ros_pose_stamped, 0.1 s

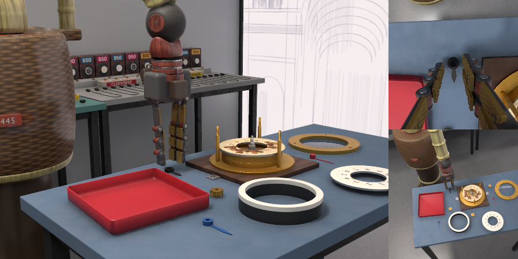R 403 310 40, 0 0 -100, -26 97 0, 30. Camera 1341 -67 334, -88 41 -23, 43 91 -1
pose: {position: {x: 0.4035, y: 0.3100, z: 0.0399}, orientation: {x: 0.131, y: -0.991, z: 0.000, w: 0.000}}
gripper: {position: 0.0304}

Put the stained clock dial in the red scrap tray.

pose: {position: {x: 0.4050, y: 0.3199, z: 0.0813}, orientation: {x: 0.131, y: -0.991, z: 0.000, w: 0.000}}
gripper: {position: 0.0523}
